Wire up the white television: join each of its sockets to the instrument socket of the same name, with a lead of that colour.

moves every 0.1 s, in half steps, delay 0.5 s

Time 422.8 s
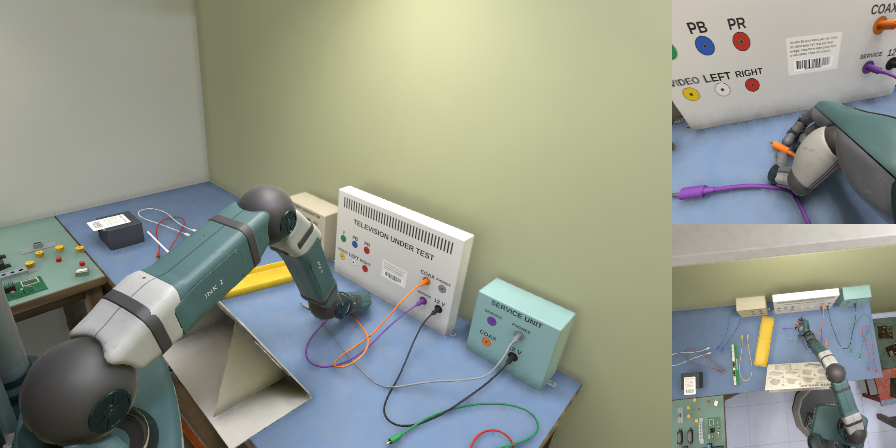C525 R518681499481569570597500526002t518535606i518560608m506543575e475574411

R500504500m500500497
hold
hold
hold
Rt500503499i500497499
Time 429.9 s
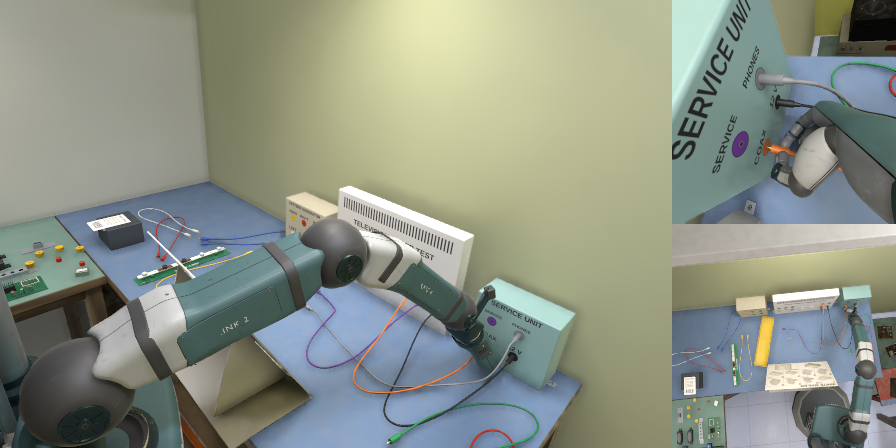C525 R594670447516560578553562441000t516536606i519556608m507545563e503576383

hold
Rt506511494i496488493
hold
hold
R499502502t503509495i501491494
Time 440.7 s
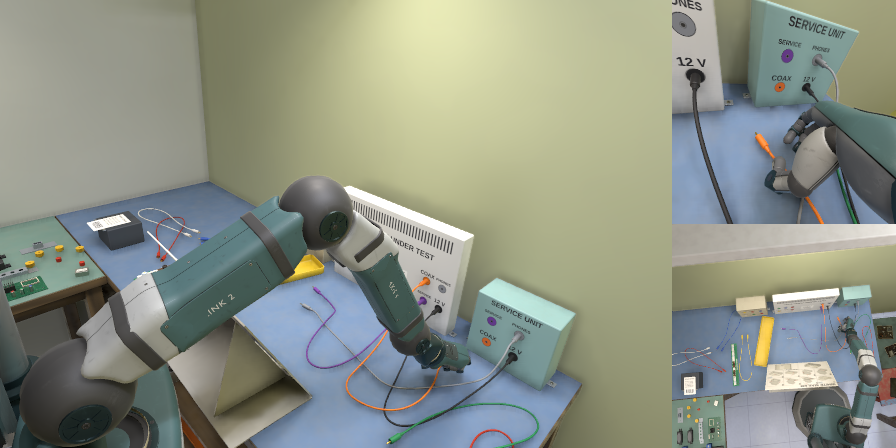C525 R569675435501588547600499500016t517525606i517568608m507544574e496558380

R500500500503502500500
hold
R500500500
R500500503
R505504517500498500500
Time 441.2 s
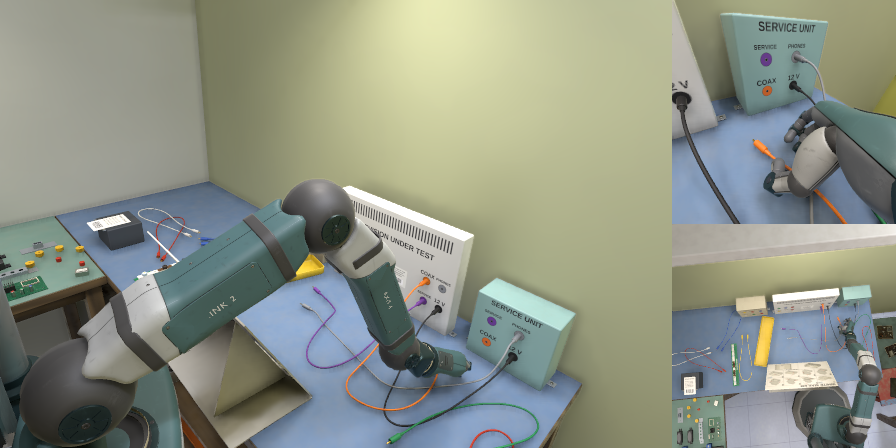C525 R569675435508579561599500487017t517525606i517569608m507544574e497560381

R510508529500496500500
R513510536
R512512533500496500500
R507516523
R504516514
R503516505
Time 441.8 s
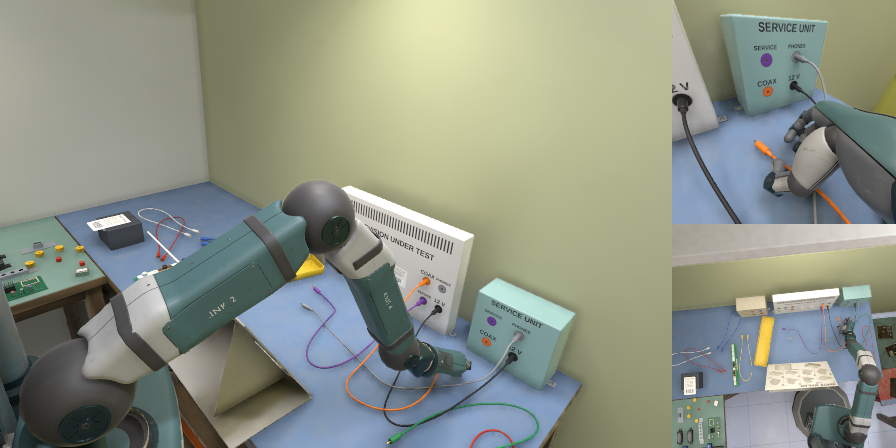C525 R569676438507579561599500488017t517525606i517569608m507544574e498562382

R502514501
R500510500
hold
hold
R496500502500500500500t500505500i500495500
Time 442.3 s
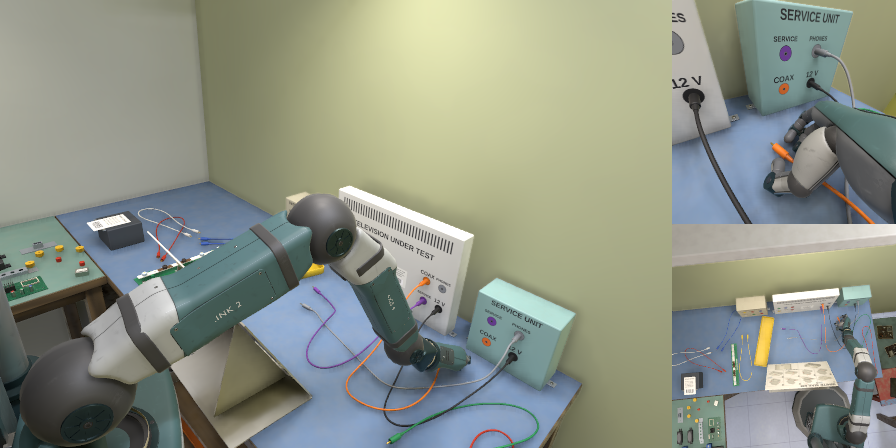C525 R572680444506579561600500490017t517525606i517569608m507544574e499568385

R489500504500498500500
R488500506i500495500
R486500504i500495500
R488500503500498500500t500501500i501495500
R488500503t500502500i501495500
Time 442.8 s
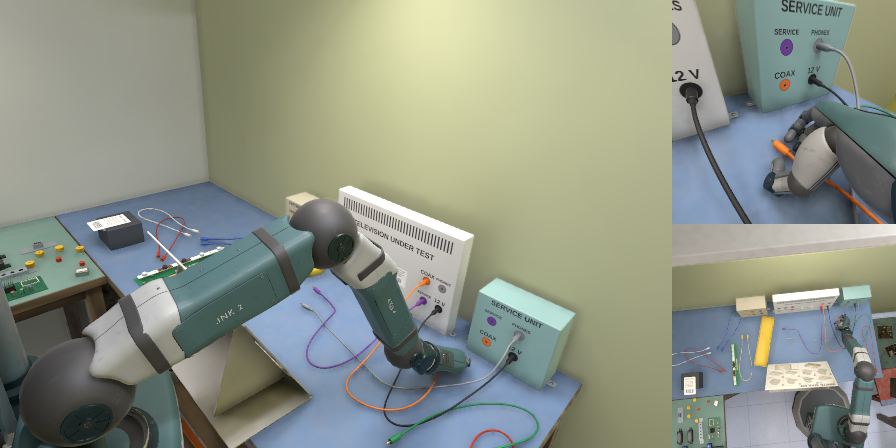C525 R572681444506579561600500490017t518525606i518569608m507544574e499568385

R493502502t500503500i501495500
R499504502t500504500i500495500
Rt500504500i500495500
Rt499500500i500499500
Rt500500499i500499499m500500499
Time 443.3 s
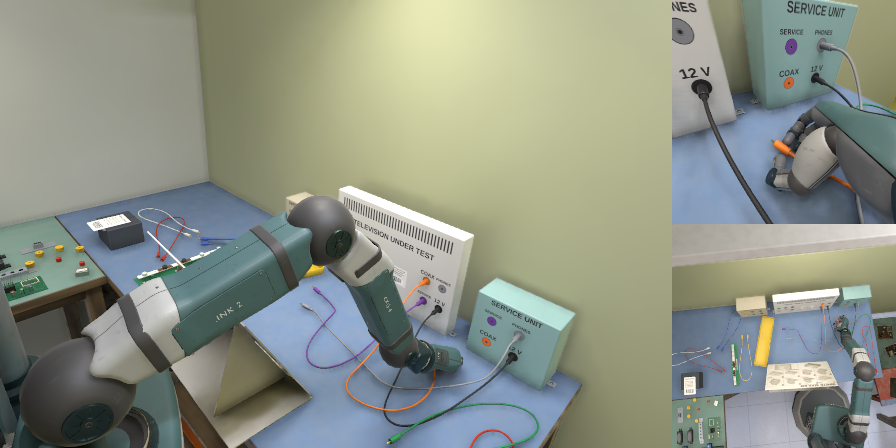C525 R568681445505579561600500492007t518530606i518561608m507544574e498567386

Rm500500498
Rt500502499i500497499
Rt500506498i501494497m500500497
Rt501509496i502491495m500500497
Rt501510495i502490494m500500497
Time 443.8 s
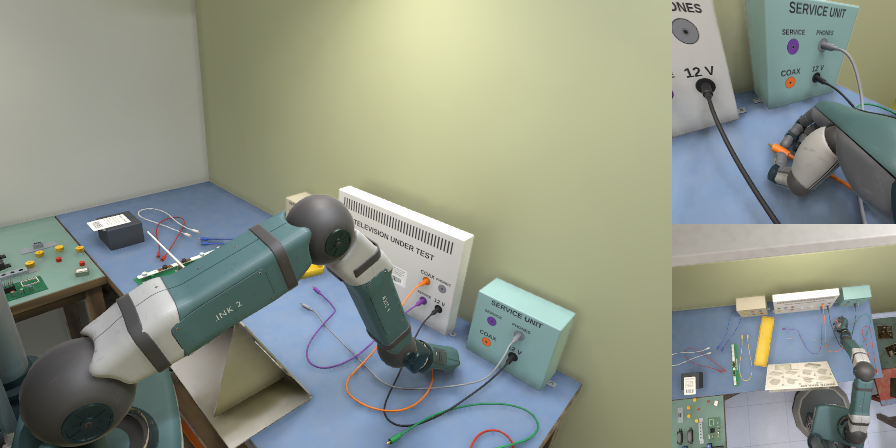C525 R568681445505579561600500492002t518533606i519556608m507544574e498567386

Rt501510496i502489494m500500497
Rm500500497
R499500502m500500497
R499488502m500500497
R500470500
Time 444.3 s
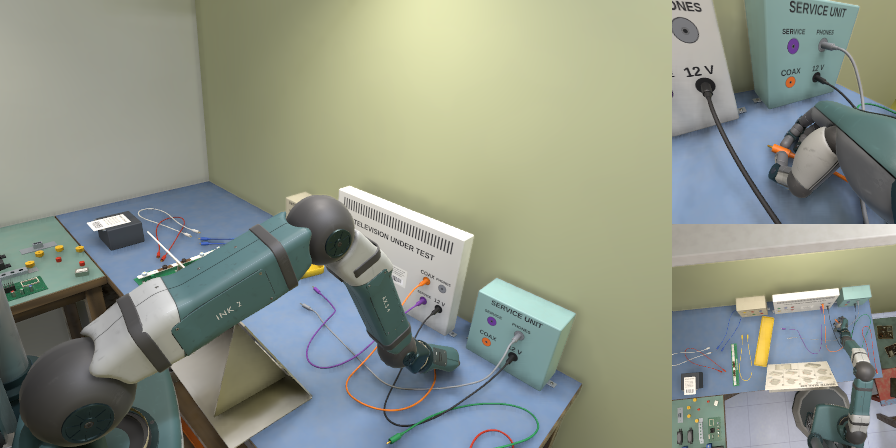C525 R568681445505579561600500492000t518535605i519555607m507544570e498567386

R502452497502504504500t502507496i499492495m500500497
R507444495505508509500t502504498i499495497m500501498
R515450491509516515500m500501498
R520460488511522519500
R523468487513524523500
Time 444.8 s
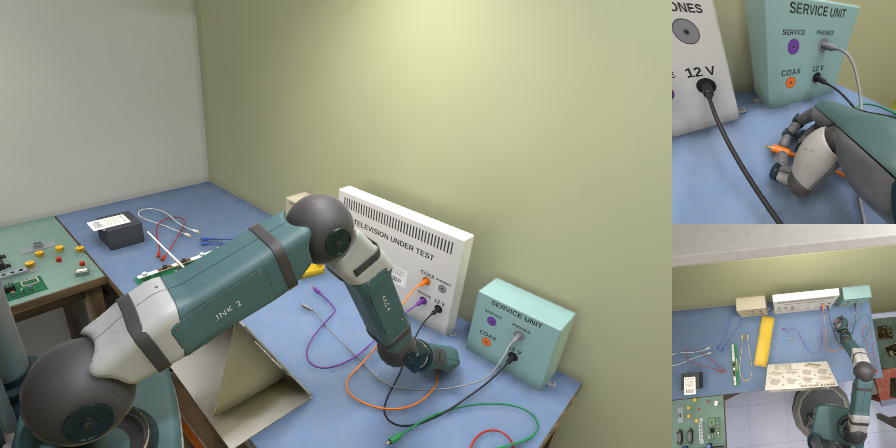C525 R568680446505579561600500492000t517535606i521555608m507544565e497565385

R523472487511526524500
R524470486513526523500
R524470483513528523500
R525470484511528521500
R524472486510528523500
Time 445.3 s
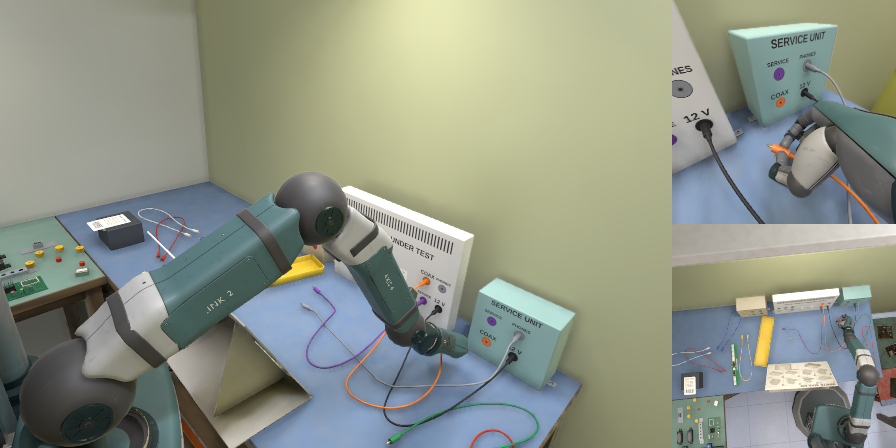C525 R571667444504575566597514479000t518535606i519555608m507545563e495557381

R522480485510528523500
R524492486509528520500
R523520490508524516500
R525550497507520513500
R531558512504512508500t501506497i501493496
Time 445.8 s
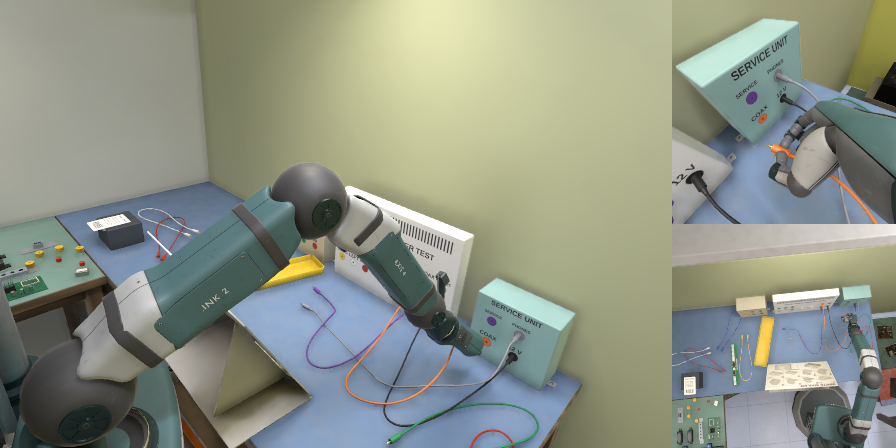C525 R578659440506568573583537459000t518535606i519555608m507545563e494553378

R535554523502506504500t501504498i501495497
R533536526
R527520524500500500500t501506497i501493496
R516508512t501504498i501494497
R505502504i501495497
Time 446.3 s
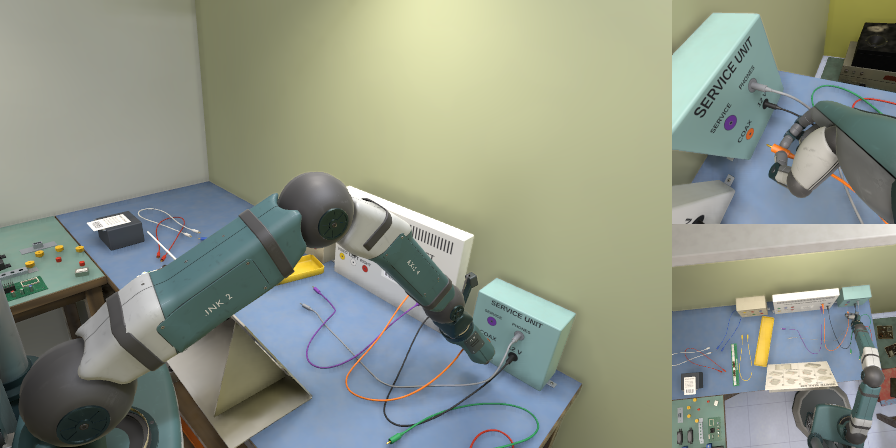C525 R584663439512563577565553446000t518535606i519555608m507545563e499562380

Ri501495497
hold
hold
R503496502497498500500
R506492505496496502500
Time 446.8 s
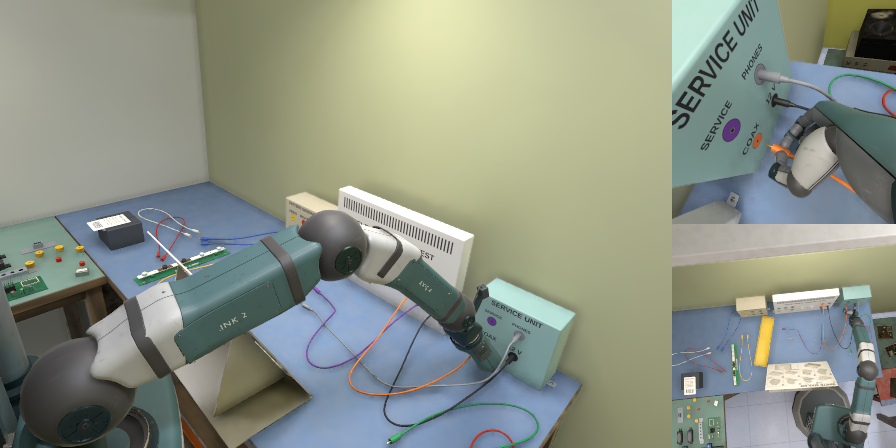C525 R591671444512563577563555445000t518535606i519555608m507545563e502572382

R508490506495494503500
R509492505495494503500
R506500505
R505508504
R503508502
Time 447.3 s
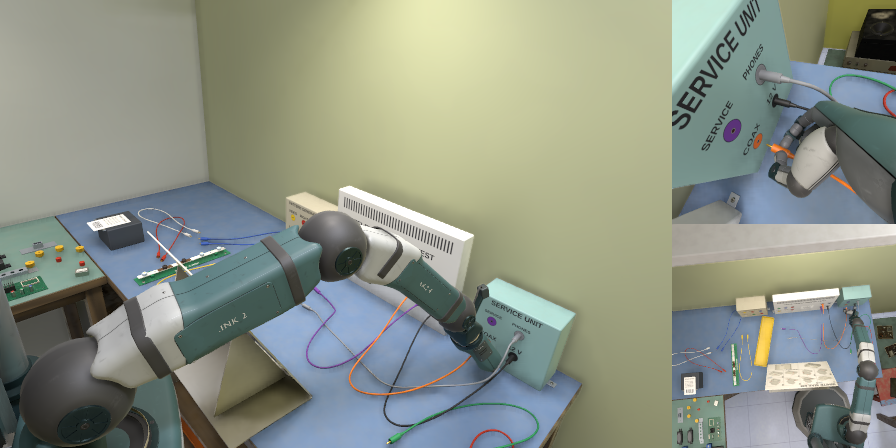C525 R591670445511564576564554445000t518535606i519555608m507545563e502572382

R503508502
R503506502
R503506502
R503506502
R503506502
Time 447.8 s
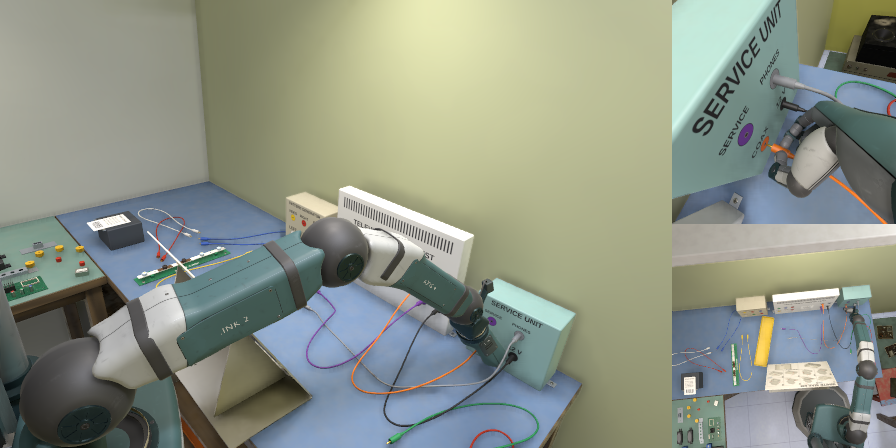C525 R593670446508566575564554446000t518535606i519555608m507545563e503575383

R503502502496500505500
R505496504491498511500t501505498i501494496
R505492504490498515500t501507497i501493495
R506490505488498519500t502508497i501492495
R506490505488498519500t503509496i502491495
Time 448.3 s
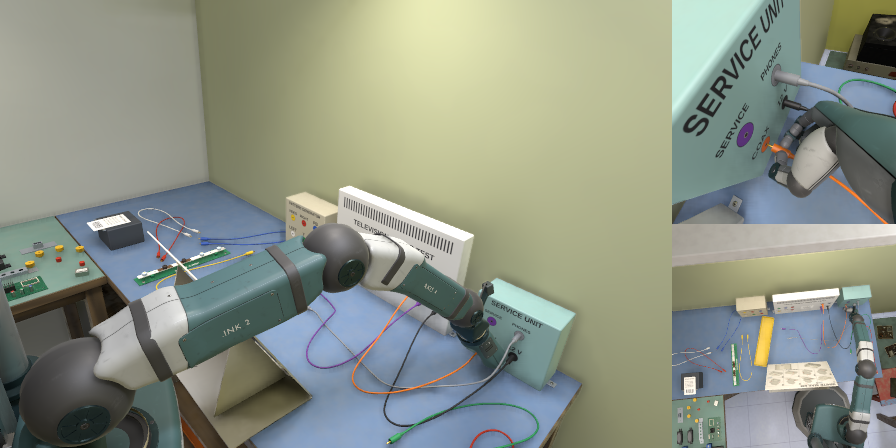C525 R594672446508566575564554446000t518535606i519555608m507545563e504577383

R506490505489498517500t503510495i502490494
R505492507494500511500
R502494504i499489493
Ri498489492
R500496503500498500500
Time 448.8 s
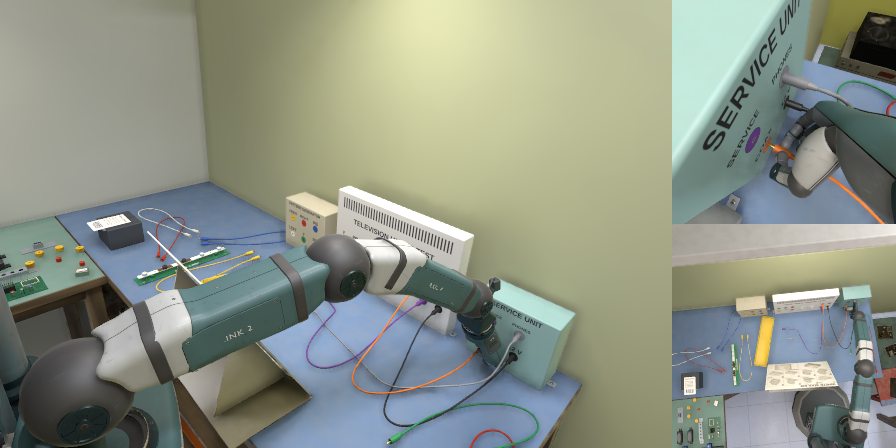C525 R594671447498573569558557442000t517535606i519555607m507545563e505585384

hold
hold
R503498502t504512494i502488492
R506498505t504516491i503485489
R508498506
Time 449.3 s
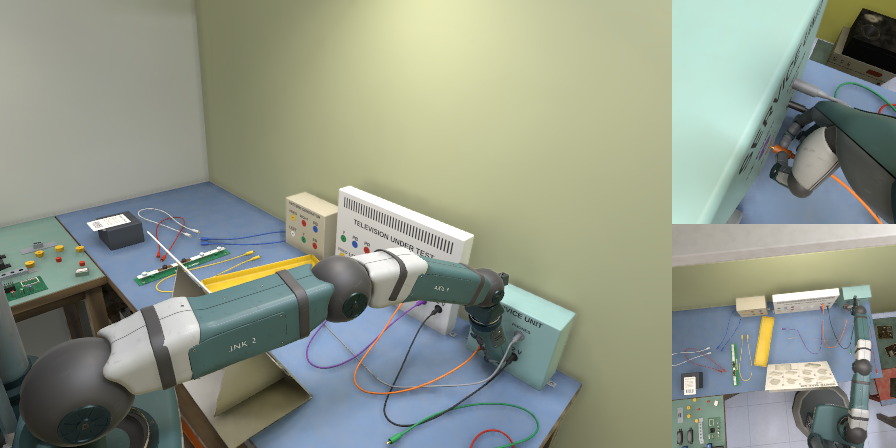C525 R594670447493575566555558440000t517535606i519555608m507545563e506591385

R508498506t504518490i503483489
R506498505
hold
hold
R502498501t503513493i502487491
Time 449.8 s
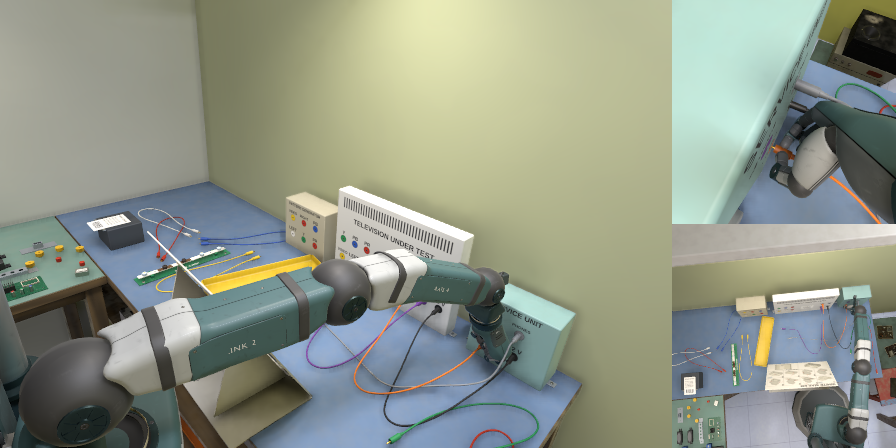C525 R595670448493575566555558440000t517535606i519554608m507545563e506594385

R500500497t501505498i500495497
Rt500499500i500501500
R498500496t500497500i500503500
R495502493t500495500i500505500
R487504490t500492501i499509499m500499505
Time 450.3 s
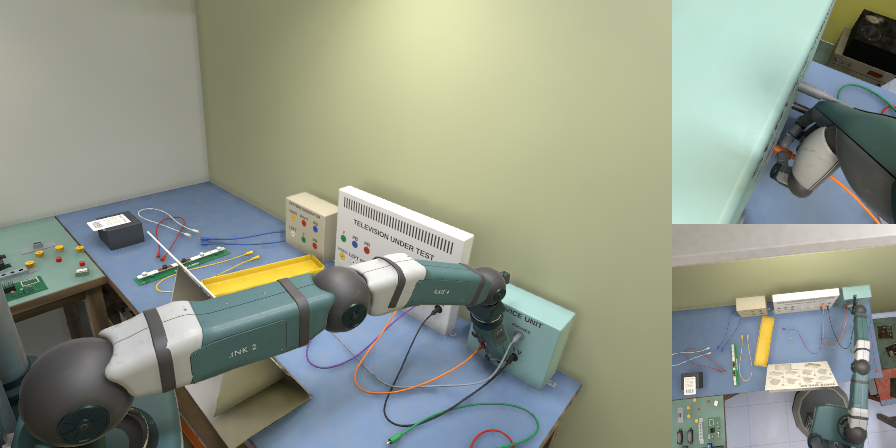C525 R595670448493575566555558440000t517535606i519554609m507545563e506595385

R483502489t501493502i499507499m500499506
R484502488499502502500t501500500i499504499m500500506
R491502493t501504499m499500506
R497502498500500500500t500504499i500499500m499500505
Rm500499504
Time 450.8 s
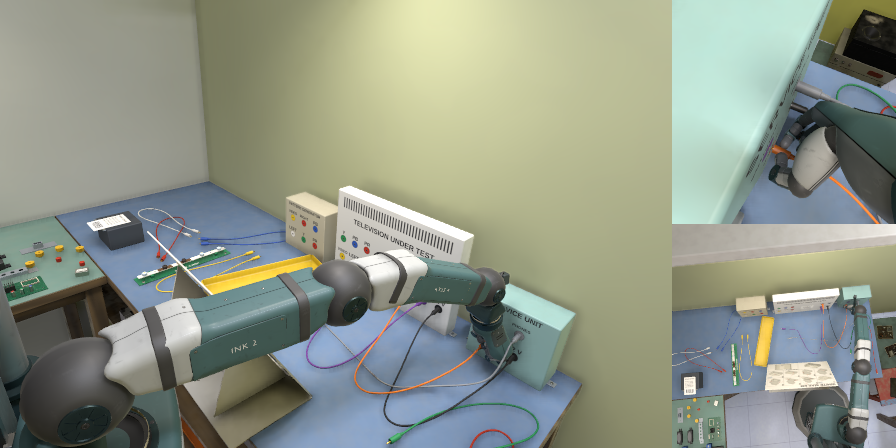C525 R594670447493575566555558440006t517531606i519558608m507545563e506589384

Rm500500502
Rt500504500i500495500
R498500499m500500501
R498502499t500504500i500495500
Ri501495500
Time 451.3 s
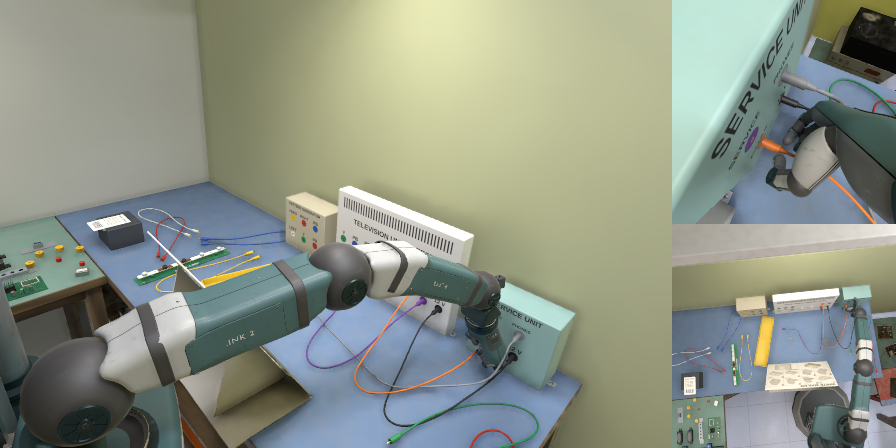C525 R592671445493575566554558439009t518530606i518564608m506544572e505585384

Rt500502500i501495500
Rt500497500i501495500
Ri500495500
Rt500503498i500497498m500500499
R502498501t501512494i501492493m500500497
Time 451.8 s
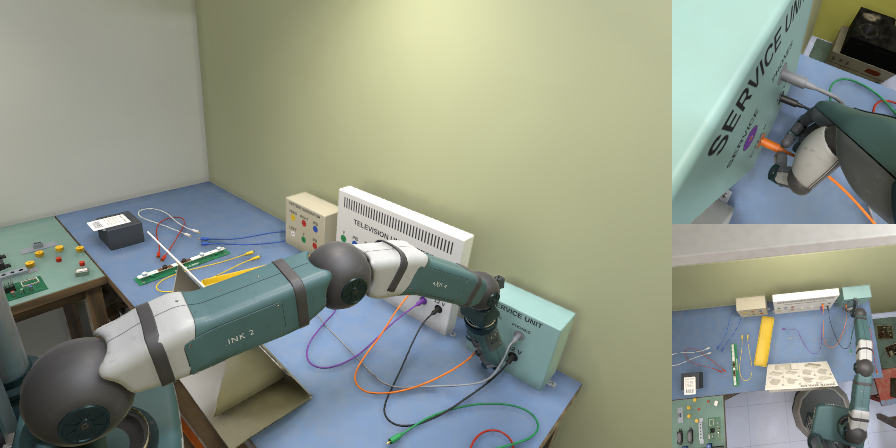C525 R591671445493575566554558440001t518535607i518558608m506543574e505584384

R502496501t502517491i503488490
R502496501t502517491i503486491m500500497
R503496502m500500497
R505496504m500500497
R507496508i503485490m500500497
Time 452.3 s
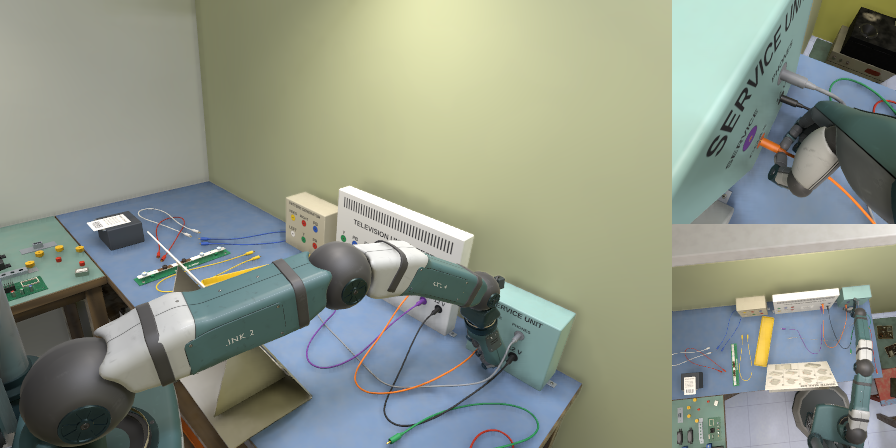C525 R591671445493575566554558439000t517536605i519552607m506543573e505585384

R508494509t503515491m500500497
R511494511
R512494514m500500497
R513494516
R515492517
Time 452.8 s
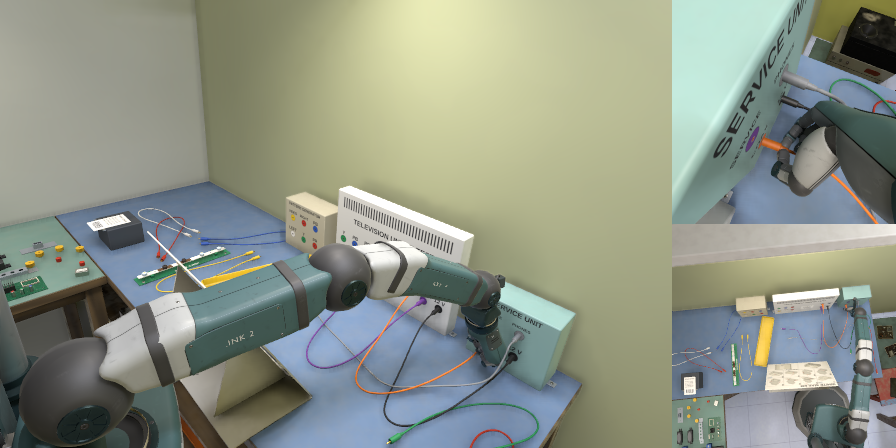C525 R592670445493575566554558439000t516538604i519552607m506543568e505586384

R515492517t504515492m500501498
hold
R515492517500496497500
hold
hold
